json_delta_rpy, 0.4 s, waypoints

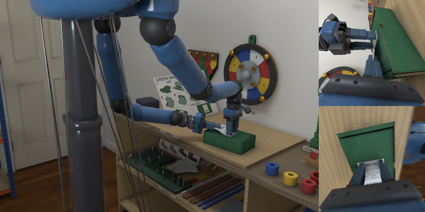R 622 1 95, 0 0 -100, -96 -28 0, 41. L 593 75 100, 78 -61 -17, -5 20 -98, 0. Base. Camera -451 -1154 685, 48 83 -29, 87 -50 0

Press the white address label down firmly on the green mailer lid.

{"right": {"position": {"x": -0.7, "y": -1.1, "z": -7.3}, "rotation": {"roll": 0.0, "pitch": -0.1, "yaw": 0.0}}, "left": {"position": {"x": 0.0, "y": -0.4, "z": 1.6}, "rotation": {"roll": 0.0, "pitch": 0.1, "yaw": 0.0}, "grip": 0.18}, "base": {"forward": 0.0, "left": 0.1, "turn_left": 0.0}}
